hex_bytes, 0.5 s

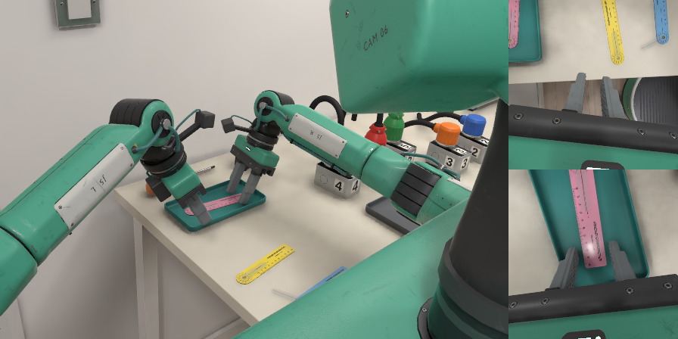R 8 606 982, -32 92 -22, -56 1 83, 42. L -56 499 737, 41 88 23, 48 0 -88, 21. Camera 626, 4 48 87, 100 -7 0

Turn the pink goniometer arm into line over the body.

8968015E08008008009ED800800800800800800CF9
